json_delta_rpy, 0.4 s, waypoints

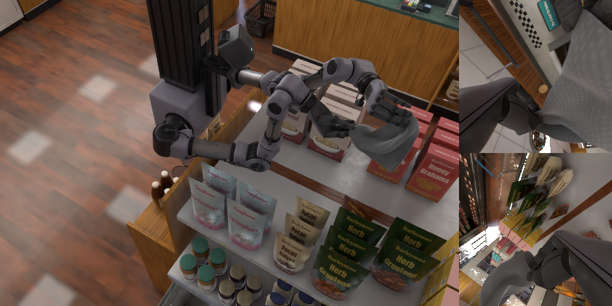R 631 -64 1840, 97 1 25, 25 -7 -97, 0, tips 15 35 125, 21 51 126, 5 50 126, -11 47 122, -28 48 109. L 751 -73 1956, 98 -21 -3, 19 93 -31, 1, tips 15 -38 125, 21 -54 127, 5 -55 127, -11 -47 121, -28 -49 110. Base. Camera 711 -916 2736, -31 53 -79, 87 50 0

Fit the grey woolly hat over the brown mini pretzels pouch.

{"right": {"position": {"x": -0.1, "y": -0.3, "z": 0.3}, "rotation": {"roll": 0.0, "pitch": -0.1, "yaw": 0.0}, "thumb": {"thumb_x": 5.5, "thumb_y": 40.2, "thumb_z": -21.3}, "index": {"index_x": -2.2, "index_y": -25.2, "index_z": -12.7}, "middle": {"middle_x": 0.0, "middle_y": -14.0, "middle_z": -7.9}}, "left": {"position": {"x": 0.2, "y": -0.2, "z": 0.3}, "rotation": {"roll": 0.0, "pitch": -0.1, "yaw": 0.0}, "grip": 0.00, "thumb": {"thumb_x": 5.8, "thumb_y": -41.5, "thumb_z": -23.0}, "index": {"index_x": -2.2, "index_y": 26.3, "index_z": -12.7}, "middle": {"middle_x": 0.0, "middle_y": 14.4, "middle_z": -7.9}, "ring": {"ring_x": 0.5, "ring_y": 0.0, "ring_z": 0.0}, "little": {"little_x": -0.2, "little_y": 0.1, "little_z": 0.0}}, "base": {"forward": 8.3, "left": 0.0, "turn_left": 0.0}}
